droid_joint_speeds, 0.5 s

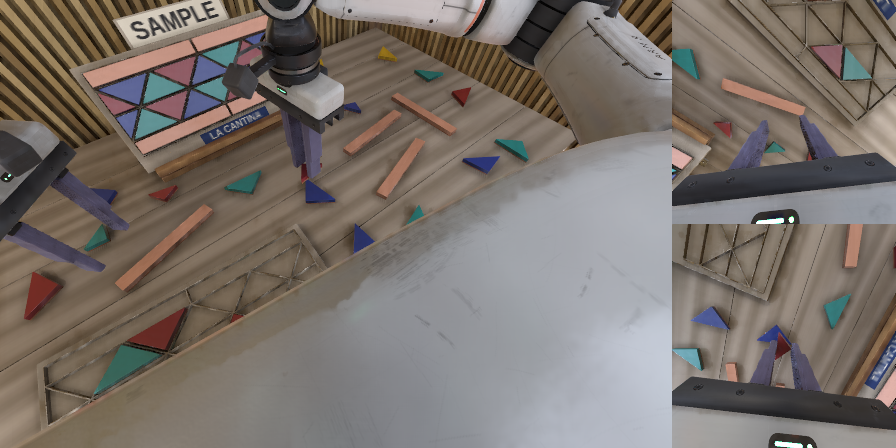R joints 88 40 -81 106 90 -98 -41, 443 -164 923, 2 0 -100, 96 28 2, 26. L joints 106 38 -103 101 -78 85 -66, 458 168 922, -1 0 -100, -80 60 1, 58. Torso joints 316. Base. Camera 128 -35 1270, 44 -27 -86, -52 -86 0

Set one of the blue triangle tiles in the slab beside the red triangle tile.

[0.00, -0.21, 0.00, 0.75, 0.10, 0.02, 2.44, 0.87, -0.23, -0.51, 0.08, -1.36, -0.03, 0.11, -1.95, 0.55, -0.001, 0.000, 0.000, 0.000]
